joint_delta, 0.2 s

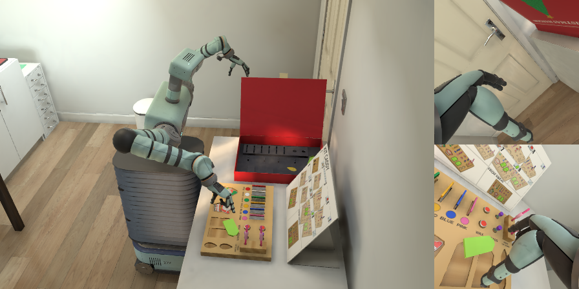R joints 65 139 -66 132 91 -48 70, 383 -490 135, -3 -6 -100, 91 -42 0, 61, tips 13 -11 103, 13 88 104, 5 37 62. L joints -23 83 76 124 131 -110 61, 360 433 247, 0 0 -100, -100 0 0, 81, tips 13 11 103, 18 -89 104, 4 -89 105. Torso joints 146. Base. Camera 558 -1606 1266, -13 80 -59, 99 13 -4

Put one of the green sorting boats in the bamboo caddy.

R500489492498476518449487t500511501i500494501m500500500 Lt500500500i499499500m500500500 B500500500
